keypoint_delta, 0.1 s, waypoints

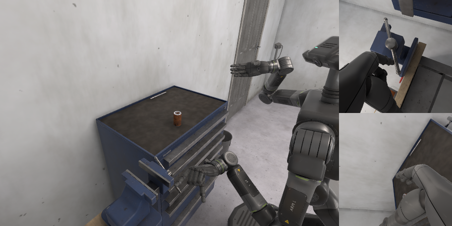R 360 234 889, -83 -15 -53, -55 34 76, 96, tips 15 -12 123, 21 106 124, 4 106 125, -13 107 122, -28 104 102. L 68 590 439, -48 47 -75, 72 69 -3, 89, tips 13 30 114, 20 -107 124, 6 -40 64, -9 -38 58, -21 -38 54. Camera 1478, 0 49 87, 100 1 0

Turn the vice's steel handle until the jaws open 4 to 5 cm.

R500500500 L532498536497496500503504500t500501499i501501501m500500500r500500500l500500500
